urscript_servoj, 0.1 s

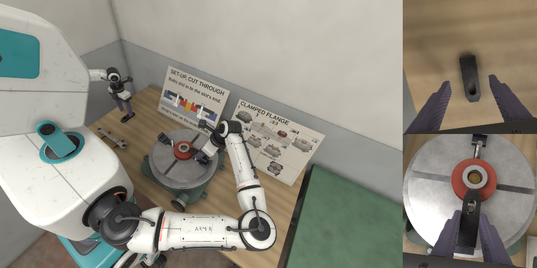R joints 89 57 -83 105 109 -80 -48, 439 -175 174, -4 41 -91, 100 10 0, 32. L joints 88 68 -100 94 -92 79 -149, 455 413 52, 0 1 -100, 9 -100 -1, 68. Torso joints 372. Base. Camera 59 -430 862, 53 36 -77, 61 -79 6
servoj([1.5534, 0.9922, -1.4422, 1.8347, 1.9020, -1.3955, -0.8339]) # right
rq_move(192) # right
servoj([1.5419, 1.1944, -1.7403, 1.6448, -1.6010, 1.3797, -2.5927]) # left
rq_move(120) # left
set_torso([0.372])
set_base([0.000, 0.000, 0.0000])

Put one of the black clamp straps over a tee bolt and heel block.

servoj([1.5238, 0.9968, -1.4500, 1.8389, 1.8798, -1.3695, -0.8445]) # right
rq_move(212) # right
set_base([0.000, 0.000, -0.0001])
